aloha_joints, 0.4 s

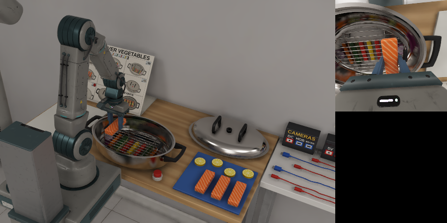R joints 5 7 7 141 -1 32 6, 358 8 104, 0 0 -100, 5 100 0, 38. Torso joints 560. Base. Camera -764 -697 1067, 77 32 -56, 41 -91 4
[0.088, 0.119, 0.118, 2.464, -0.023, 0.565, 0.100, 0.34, 0.560, 0.000, 0.000, 0.000]

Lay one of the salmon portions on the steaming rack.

[0.062, 0.254, 0.095, 2.497, -0.069, 0.396, 0.150, 0.31, 0.560, 0.000, 0.000, 0.000]
